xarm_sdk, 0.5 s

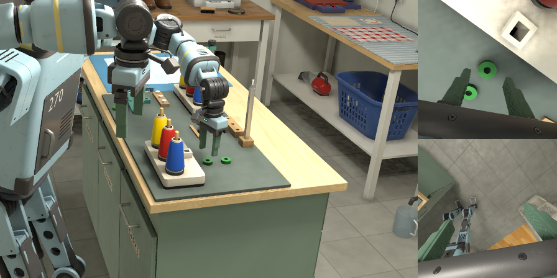R 401 -408 432, 0 0 -100, 0 -100 0, 110. L 476 257 66, -1 0 -100, -76 65 1, 52. Base. Camera 713 -1513 936, -12 90 -42, 98 17 8
right.set_servo_cartesian([400.9, -407.7, 431.5, 179.9, 0.1, 0.1])
right.set_gripper_position(850)
left.set_servo_cartesian([475.8, 257.5, 66.0, 179.6, -0.2, -130.6])
left.set_gripper_position(401)
base.move(0.0, 0.0, 0.0)

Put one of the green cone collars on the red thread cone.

right.set_servo_cartesian([400.3, -407.5, 431.8, 179.9, 0.1, 0.1])
left.set_servo_cartesian([475.8, 257.9, 55.2, 179.8, 0.1, -130.7])
base.move(-0.2, 0.1, 0.0)
